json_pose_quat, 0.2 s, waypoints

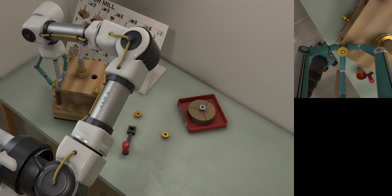R 465 163 182, 0 0 -100, 42 -91 0, 23, tips 0 -17 198, 15 9 198, -17 9 199. Camera -316 -581 1272, 61 29 -74, 50 -86 7
{"arm": {"position": [0.465, 0.163, 0.182], "rotation": [0.001, -0.977, -0.214, 0.000], "gripper": 0.023, "thumb": [0.000, -0.017, 0.198], "index": [0.015, 0.009, 0.198], "middle": [-0.017, 0.009, 0.199]}}

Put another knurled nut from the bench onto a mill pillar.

{"arm": {"position": [0.465, 0.163, 0.181], "rotation": [0.001, -0.931, -0.366, 0.001], "gripper": 0.025, "thumb": [0.000, -0.018, 0.198], "index": [0.015, 0.010, 0.199]}}
